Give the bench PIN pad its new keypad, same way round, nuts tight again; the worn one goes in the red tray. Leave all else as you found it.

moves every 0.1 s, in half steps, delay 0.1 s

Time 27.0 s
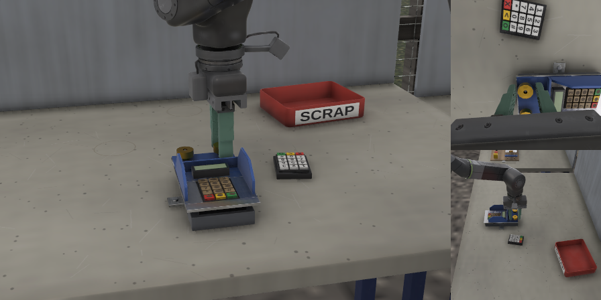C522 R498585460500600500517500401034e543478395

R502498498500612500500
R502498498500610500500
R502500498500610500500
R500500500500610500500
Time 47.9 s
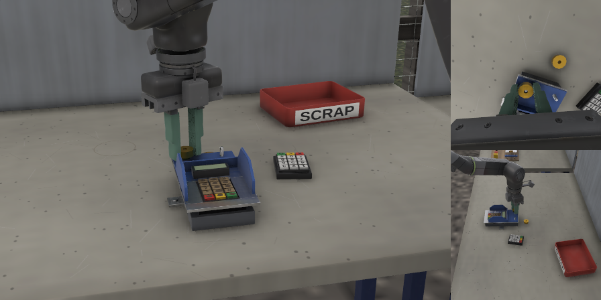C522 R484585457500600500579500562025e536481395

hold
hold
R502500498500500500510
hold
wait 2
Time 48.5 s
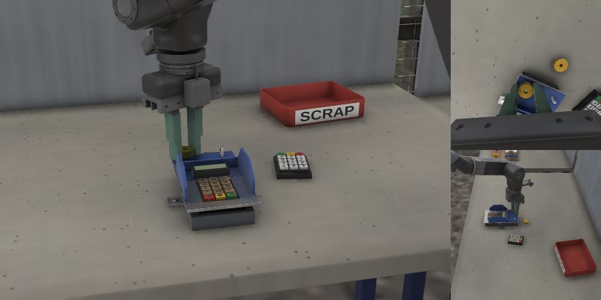C522 R484585457500600500575500566025e536481395

hold
hold
R500498500500504500500
R500498500500526500500
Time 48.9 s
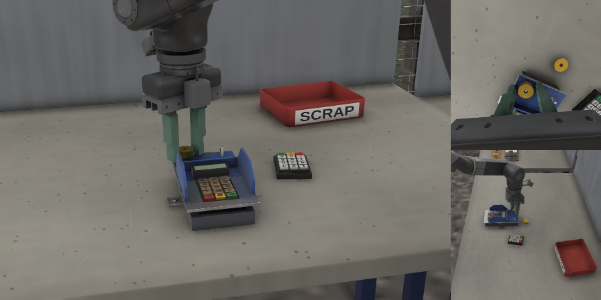C522 R484585457500600500575500566035e536481395

R502498498502552500500
R502498498502580500500
R502498498500600500500
R500500500500608500500
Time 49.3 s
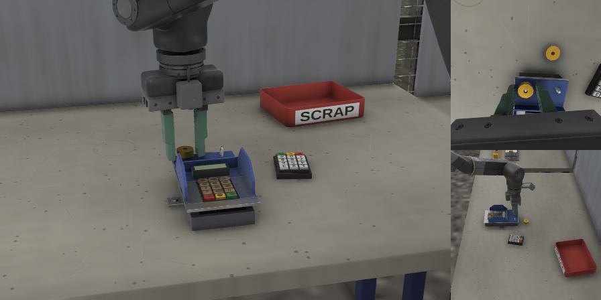C522 R484585457500600500597500525035e536481395

R500500500500610500500
R502498498500612500500
R502498498500612500500
R502498498500610500500
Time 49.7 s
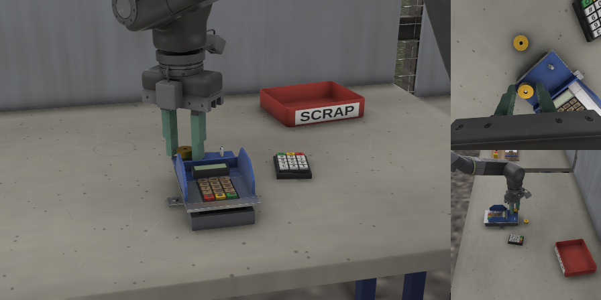C522 R484585457500600500583500444035e536481395

R502498500500610500500
R502498500500612500500
R502500498500612500500
R500500498500610500500
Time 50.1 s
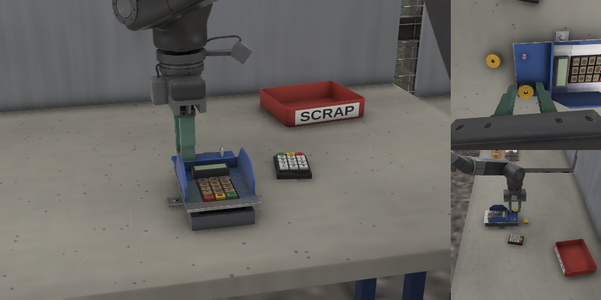C522 R484585457500600500514500401035e536481395

R500498498500610500500
R502498498500610500500
R502498498500610500500
R502498500500610500500
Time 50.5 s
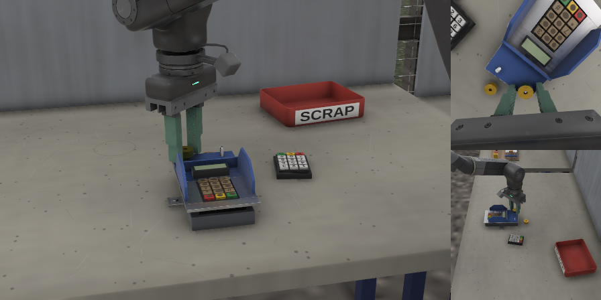C522 R484585457500600500436500423035e536481395

R502498500500612500500
R502498498500612500500
R500498498500610500500
R500500498502610500500
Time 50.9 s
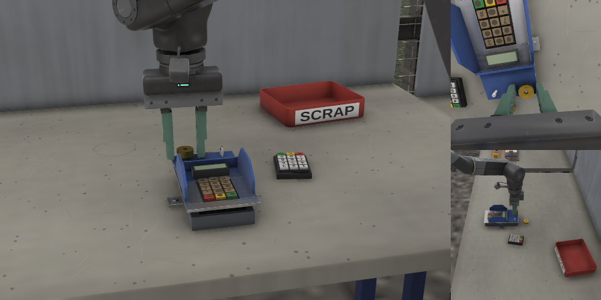C522 R484585457500600500400500497035e536481395

R502500500502610500500
R502498498500610500500
R502498498500612500500
R502498500500612500500
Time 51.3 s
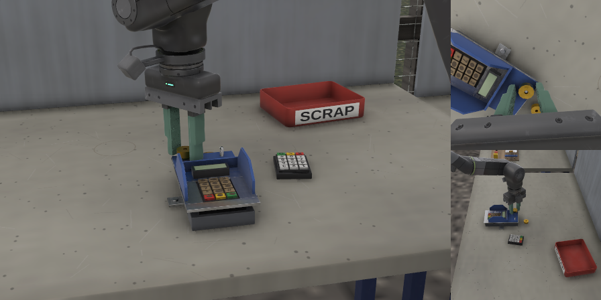C522 R484585457500600500430500572035e536481395

R502498500500606502500
R502498498500590502500
R500498498500568500500
R500500498500536500500
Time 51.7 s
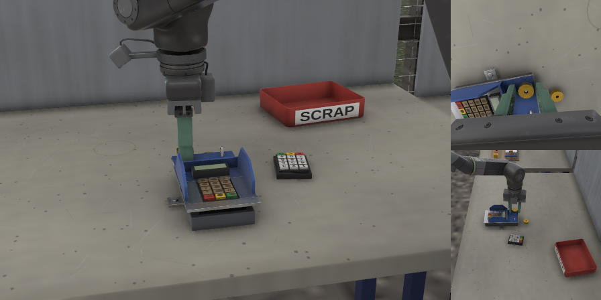C522 R484585457500600500490500600035e536481395

hold
R502498500502502500500
hold
R502498498
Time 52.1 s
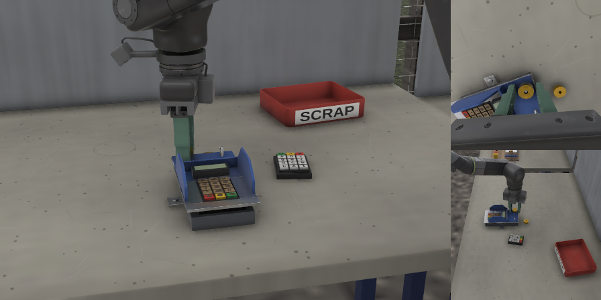C522 R484585457500600500507500600035e536481395

R502498498500498500465
hold
hold
hold
hold
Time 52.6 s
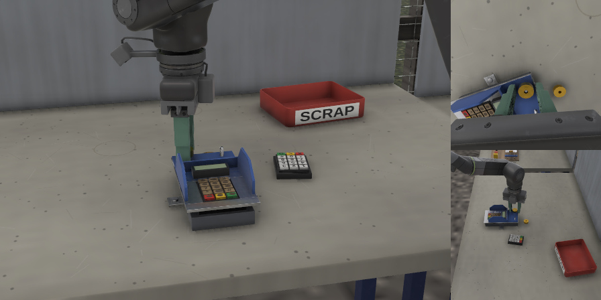C522 R484585457500600500506500600026e536481395

hold
R502500498500496500500
R502500498500476500500
R502500498500448500500
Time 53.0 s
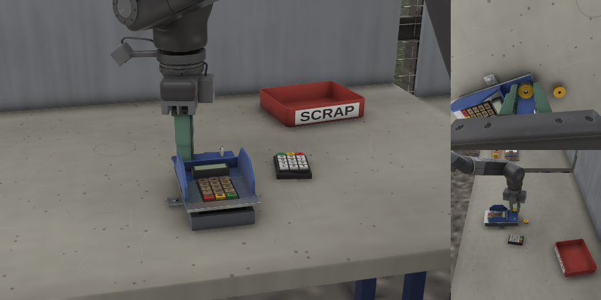C522 R484585457500600500505500600025e536481395

R502500498500420500500
R502500498500400500500
R502500498500392500500
R502500498500390500500
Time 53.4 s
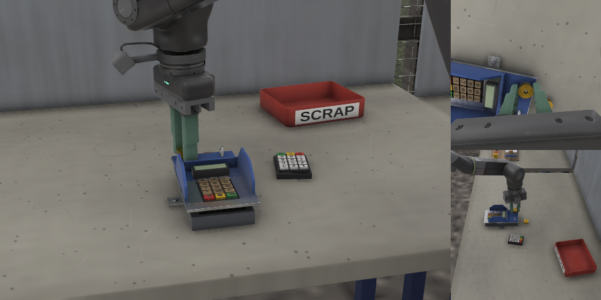C522 R484585458500600500443500582025e536481395

R502498498500388500500
R502498498500388498500
R502498498500390498500
R502498498500390500500
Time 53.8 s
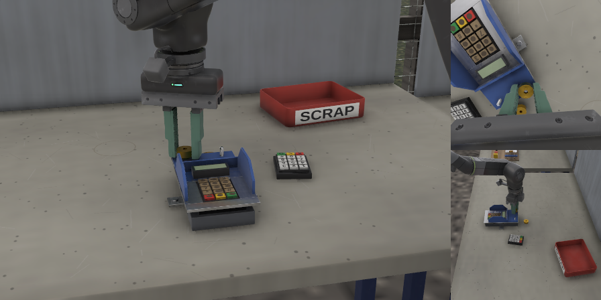C522 R484585458500600500402500522025e536481395

R502498498500388500500
R502498498500388500500
R502498498500390500500
R502498498500390500500
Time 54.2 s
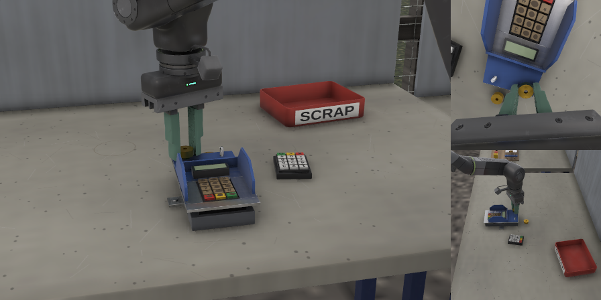C522 R484585458500600500425500434025e536481395

R502498498500390500500
R502498498500388500500
R502498498500388500500
R502498498500390500500
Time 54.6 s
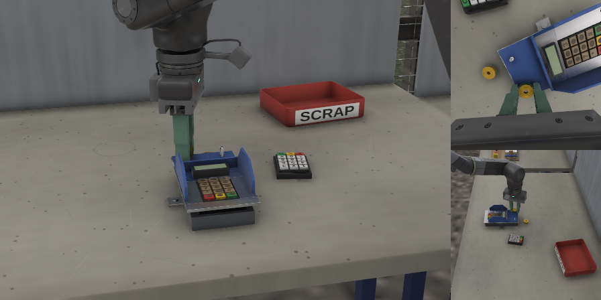C522 R484585457500600500499500400025e536481395

R502498498500390500500
R502498498500388500500
R502498498500388500500
R502498498500390500500
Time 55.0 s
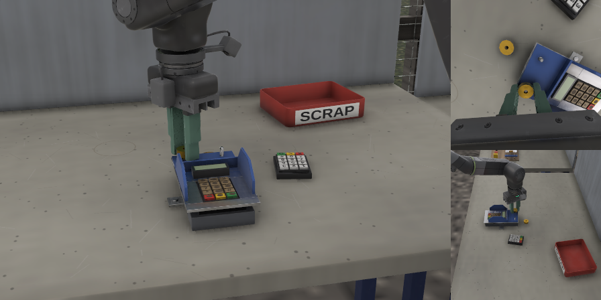C522 R484585457500600500574500433025e536481395

R502498498500390500500
R502498498500390500500
R502498498500388500500
R502498498500392500500
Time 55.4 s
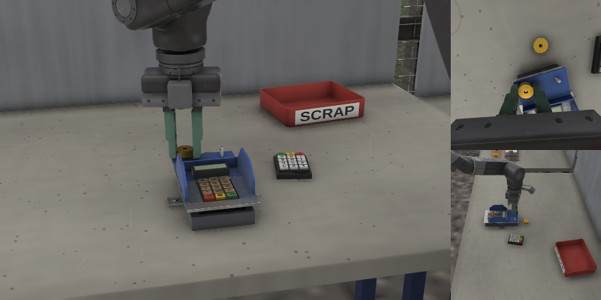C522 R484585457500600500600500499025e536481395

R502498498500410500500
R502498498500434500500
R502498498500464500500
R502498498500488500500
